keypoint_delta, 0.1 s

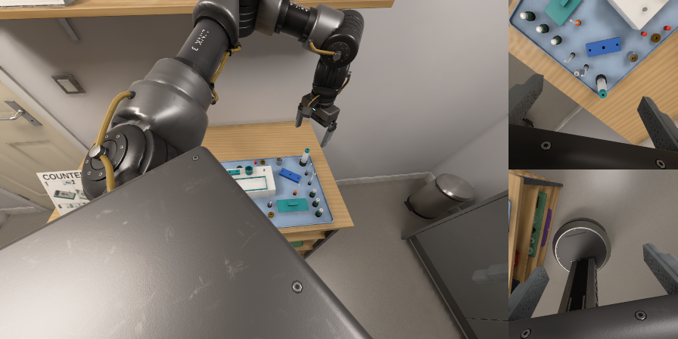R 408 343 -12, 0 100 0, 62 0 -78, 110. L 194 437 474, 0 100 0, -58 0 82, 110. Base. Head 52 54. Camera 735, 0 81 59, 100 0 0

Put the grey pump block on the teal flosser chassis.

R499500500500499501500499501 L469514497537500475465500525 B500500500 E500500
